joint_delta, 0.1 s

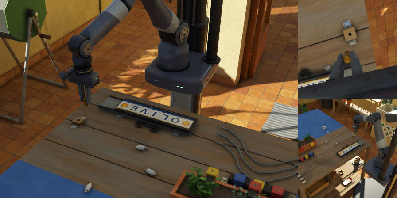R joints 16 45 66 0 67 -14, 582 -147 98, 1 0 -100, -2 -100 0, 17. Torso joints 444. Base. Camera 1648 624 962, -75 -35 -56, -43 90 0

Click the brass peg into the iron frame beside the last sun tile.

R488437608500457512483 B500500500
